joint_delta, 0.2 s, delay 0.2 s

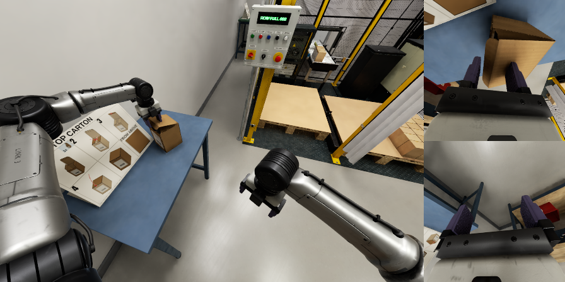R joints 86 8 -84 99 87 -96 90, 443 70 205, 0 0 -100, 0 -100 0, 94. L joints -32 100 21 83 99 -80 86, 423 652 194, 1 0 -100, 100 0 1, 50. Torso joints 312. Base. Camera 217 55 661, 49 47 -74, 69 -72 0

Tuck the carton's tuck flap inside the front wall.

L487501499500503521500500 B500500500
